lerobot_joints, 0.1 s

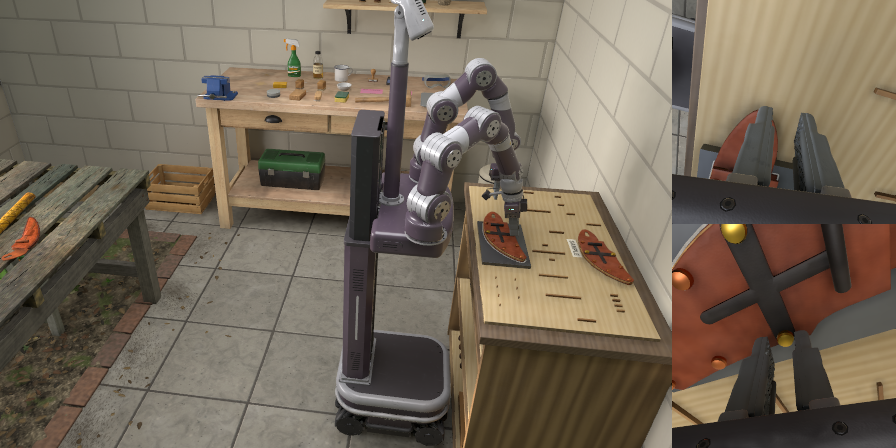R joints -43 10 49 87 -22 28 73, 372 50 61, 22 -4 -98, 18 98 0, 20. L joints 11 10 23 124 0 23 -95, 337 243 89, 1 0 -100, 100 10 1, 21. Torso joints 692. Base. Camera -7 -1654 1097, -12 84 -53, 99 15 1
{"right_j1.pos": -43.2, "right_j2.pos": 10.0, "right_j3.pos": 49.0, "right_j4.pos": 87.0, "right_j5.pos": -22.2, "right_j6.pos": 28.3, "right_j7.pos": 72.6, "right_grip.pos": 21, "left_j1.pos": 11.0, "left_j2.pos": 9.9, "left_j3.pos": 22.6, "left_j4.pos": 124.3, "left_j5.pos": -0.1, "left_j6.pos": 22.8, "left_j7.pos": -95.3, "left_grip.pos": 22, "t1.pos": 692.4, "forward.pos": 0.0, "left.pos": 0.0, "turn_left.pos": 0.0}

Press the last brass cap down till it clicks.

{"right_j1.pos": -38.7, "right_j2.pos": 15.6, "right_j3.pos": 42.0, "right_j4.pos": 86.3, "right_j5.pos": -2.7, "right_j6.pos": 34.1, "right_j7.pos": 51.3, "right_grip.pos": 21, "left_j1.pos": 11.0, "left_j2.pos": 9.9, "left_j3.pos": 22.6, "left_j4.pos": 124.3, "left_j5.pos": -0.1, "left_j6.pos": 22.8, "left_j7.pos": -95.3, "left_grip.pos": 22, "t1.pos": 692.4, "forward.pos": 0.0, "left.pos": -0.1, "turn_left.pos": 0.0}
